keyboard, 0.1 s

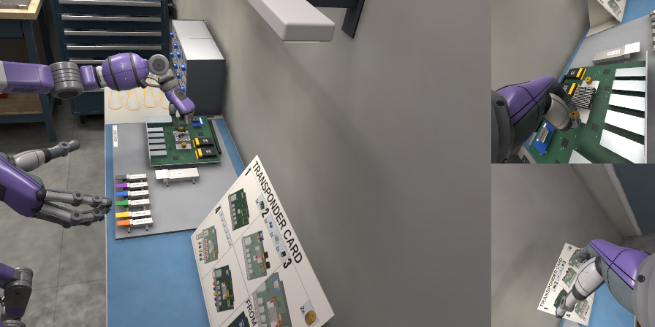R -195 401 453, 72 27 65, 57 30 -76, 96, tips 15 -12 123, 21 106 124, 4 106 125, -13 107 122. L -139 761 1143, 0 100 0, -87 0 50, 6, tips 15 -31 124, 16 -60 125, 7 -44 66, -10 -41 59. Base. Camera 815, 7 61 79, 99 -11 0

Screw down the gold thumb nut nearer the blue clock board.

L> q10 z3 thumb 0 1 0 index -1 -1 0
